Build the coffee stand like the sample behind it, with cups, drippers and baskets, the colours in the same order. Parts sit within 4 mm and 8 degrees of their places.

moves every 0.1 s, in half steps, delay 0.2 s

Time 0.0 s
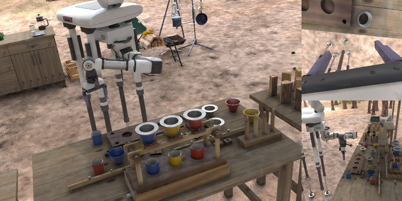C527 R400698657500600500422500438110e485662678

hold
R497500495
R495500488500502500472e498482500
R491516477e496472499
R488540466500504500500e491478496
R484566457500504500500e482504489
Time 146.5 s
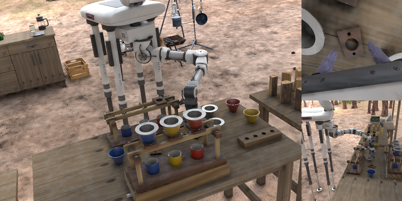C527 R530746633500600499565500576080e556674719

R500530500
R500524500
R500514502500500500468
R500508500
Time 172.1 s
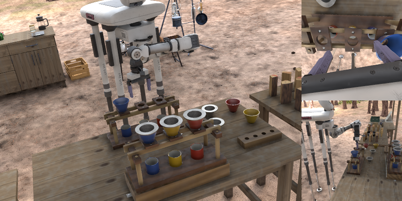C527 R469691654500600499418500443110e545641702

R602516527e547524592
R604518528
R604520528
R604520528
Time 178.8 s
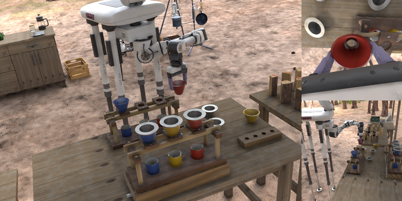C527 R510692668500600500418500443088e558644741

R416494481
R436510484
R455522489
R479524495
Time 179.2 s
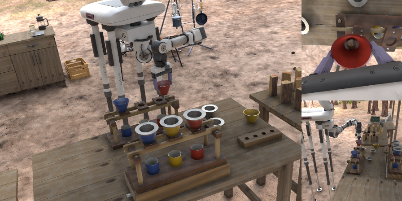C527 R491690664500600500418500443088e555639726

R494522499
R500512500
R500504500
hold
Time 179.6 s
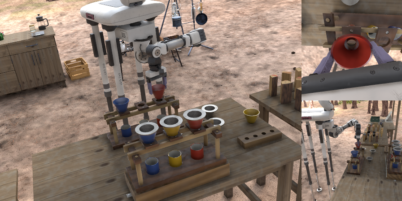C527 R487695663499600500418500443088e554641723

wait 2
R502504500
R501508502
R500510502
R500510500
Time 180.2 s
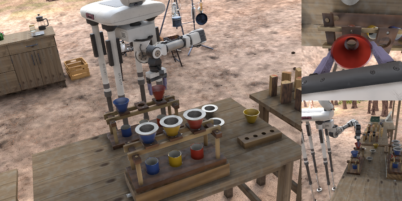C527 R487696663499600500418500443088e554641723

R500510500
R500508500
R500508500
R500510500
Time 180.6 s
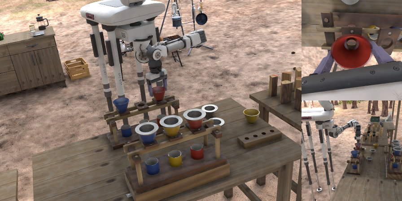C527 R487698663499600500418500443088e555643723

R500510500
R500508500
R500504500
hold
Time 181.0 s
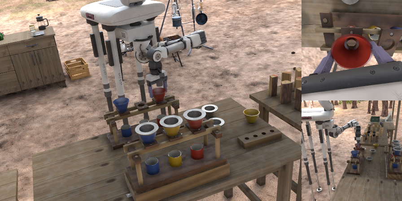C527 R487700663499600500418500443088e555644723

hold
R500500500
hold
hold
hold
R500500500500500500518
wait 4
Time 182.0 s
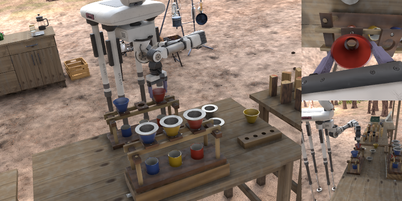C527 R487700663499600500418500443089e555644723

hold
R500498500
R500488500
R502474500
R508458500
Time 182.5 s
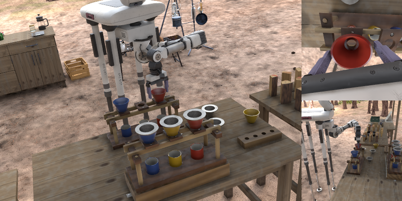C527 R487700663499600500418500443106e555643723

R525448498500498500500
R555456495500496500500
R584472492500494500504
R601490490500494500500e515512557
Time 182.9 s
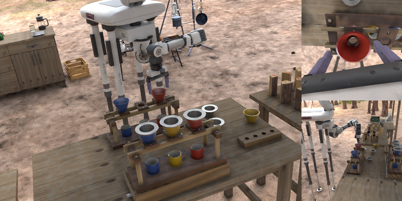C527 R491690663499600500418500442106e555641727

R610504490500494500500e513514557
R612514491500494500500
R612518491500494498500
R610524490500494498500
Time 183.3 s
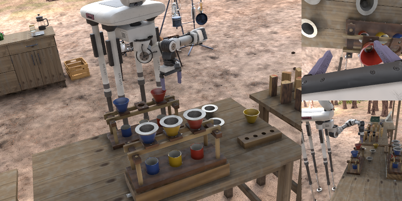C527 R513689661499600500421499439108e558645739

R608528490500494498500e507524529
R610530490500494498500e505518522
R608532490499494498500e504518517
R607536492498494500500e503522511
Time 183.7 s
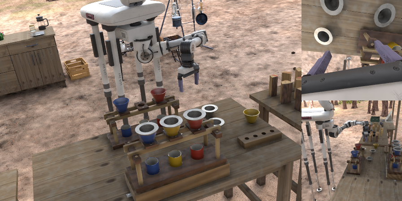C527 R536694659499600500424500435110e560650745

R605536491500494500500e503522505
R606538489500492498500e503522497
R604540489e502522490
R603542491499494498500e501520486
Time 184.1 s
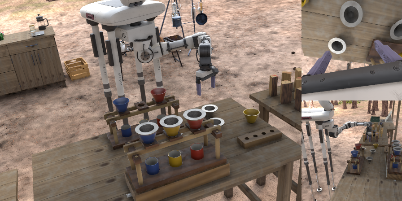C527 R559701657499600500427499432110e561655746

R604544489499494498500e500518475
R602544488500494498500
R600544488500494498500
R599548490499494498500
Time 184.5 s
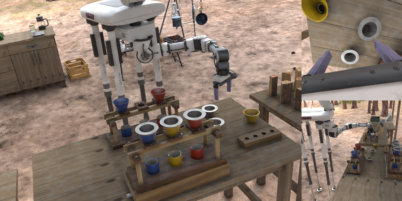C527 R582711655499600500430500428110e561659741

R596552489499494498500
R587552491500494498500e491520444
R575550490500496498500
R558544492
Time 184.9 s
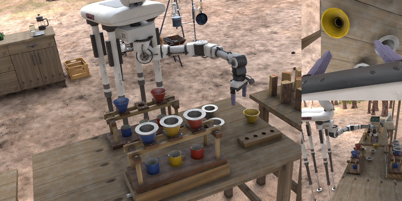C527 R603721653499600500433499425110e559665730

R541540492499498498500
R524530494
R511524497
hold
